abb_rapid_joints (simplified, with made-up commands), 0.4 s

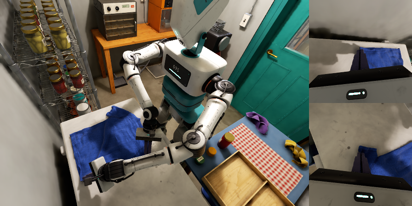R joints 96 -13 -117 81 -104 41 -129, 445 222 876, 29 42 -86, 82 -58 -1, 3. L joints 81 25 -101 47 113 -36 18, 742 160 881, 51 -41 -76, -1 -88 47, 3. Torso joints 382. Base. Camera 634 464 1646, -42 -53 -73, -83 54 9
T_ROB_R: MoveAbsJ [96.0,-12.6,-116.5,80.7,-104.2,40.6,-129.3], v10, fine, tool0;
T_ROB_R: g_MoveTo 3.3;
T_ROB_L: MoveAbsJ [81.2,25.2,-100.7,47.1,112.7,-35.7,17.7], v10, fine, tool0;
T_ROB_L: g_MoveTo 2.6;
Set_torso [381.7];
Set_base [0.0,0.0,0.0];

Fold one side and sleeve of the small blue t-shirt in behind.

T_ROB_R: MoveAbsJ [100.8,-10.1,-112.1,84.0,-98.6,47.2,-122.2], v150, fine, tool0;
T_ROB_R: g_MoveTo 3.6;
T_ROB_L: MoveAbsJ [84.3,25.4,-102.9,50.3,109.7,-36.0,23.0], v50, fine, tool0;
T_ROB_L: g_MoveTo 0.0;
Set_base [0.2,0.0,0.0];
